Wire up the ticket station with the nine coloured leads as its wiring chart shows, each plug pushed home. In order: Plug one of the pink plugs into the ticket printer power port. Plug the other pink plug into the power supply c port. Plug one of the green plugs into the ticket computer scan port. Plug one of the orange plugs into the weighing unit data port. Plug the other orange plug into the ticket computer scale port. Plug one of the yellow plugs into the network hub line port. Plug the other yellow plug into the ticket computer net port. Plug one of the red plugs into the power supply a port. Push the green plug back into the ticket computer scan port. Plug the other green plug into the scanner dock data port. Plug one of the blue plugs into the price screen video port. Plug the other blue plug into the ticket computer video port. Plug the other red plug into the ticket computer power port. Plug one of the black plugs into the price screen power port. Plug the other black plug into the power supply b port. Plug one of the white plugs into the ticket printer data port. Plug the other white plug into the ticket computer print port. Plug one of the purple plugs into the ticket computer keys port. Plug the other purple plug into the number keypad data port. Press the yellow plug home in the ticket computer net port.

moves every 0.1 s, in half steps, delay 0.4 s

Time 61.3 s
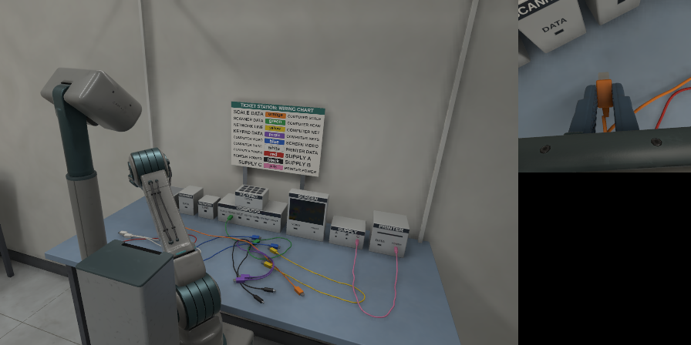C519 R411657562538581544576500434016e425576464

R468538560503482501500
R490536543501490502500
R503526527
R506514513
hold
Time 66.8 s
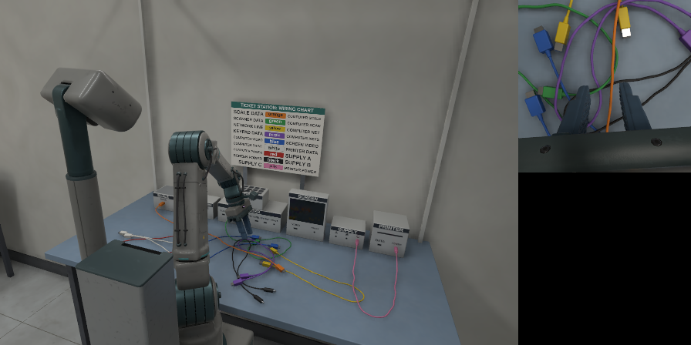C519 R498657508533593482453500412031e460557446

R544532469494520494500
R520534487
R505524497499502498500
R500512500
hold
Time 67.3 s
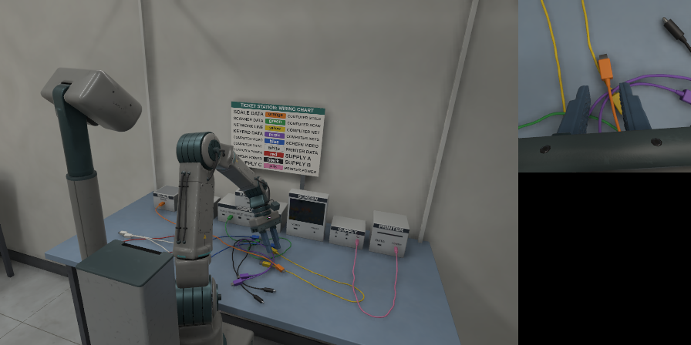C519 R521661492532587463425500434031e464558451

R500500500
hold
R502502496504496502500
R505508489511490509500
R509516482514486514500
R510524479515484516500
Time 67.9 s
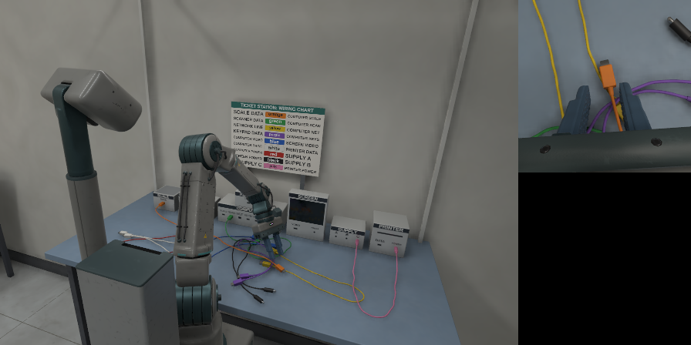C519 R523665491532587462424500435031e464561456

R509530484514486514500
R505532489508490509500
R503526493
R501516497
hold
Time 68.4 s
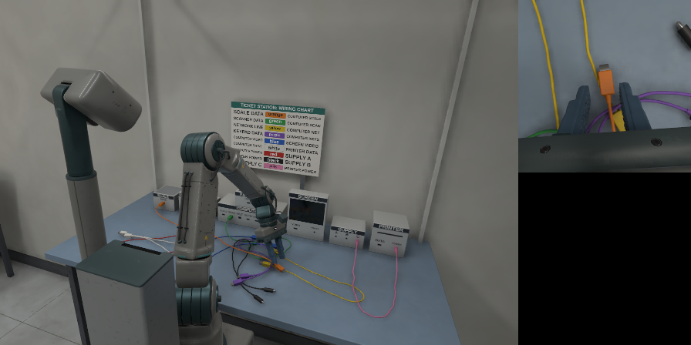C519 R524668488528592472430500429031e468558450

hold
R500500500501500502469
hold
hold
hold
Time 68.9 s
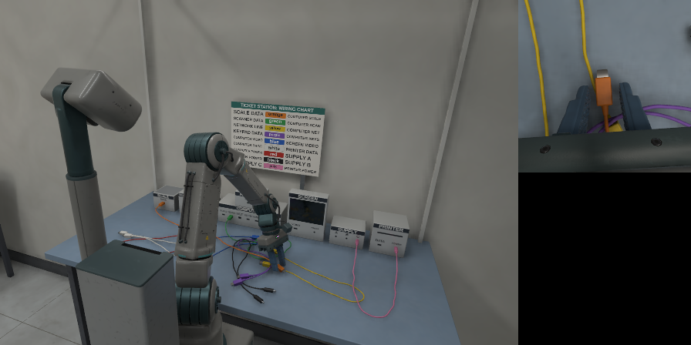C519 R525673486525594477433500426031e469558450

hold
hold
hold
hold
R498466501
